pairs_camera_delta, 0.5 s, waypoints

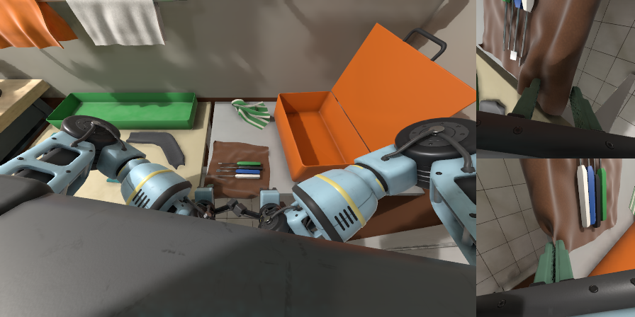R 85 127 533, 0 -15 99, -2 -99 -15, 3. L -95 125 553, -1 -14 99, 2 99 14, 44. Base. Head 9 57. Camera 1309, 0 -54 -84

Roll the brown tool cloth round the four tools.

R: position x=+0 y=+0 z=+1 rotation rx=-0.4 ry=-0.2 rz=+0.0 grip=-3 | L: position x=-1 y=-4 z=+2 rotation rx=-0.8 ry=+0.0 rz=+0.6 grip=-7 | base forward=+0 left=+0 turn_left=+0.0 | head pan=-0.1 tilt=+0.0
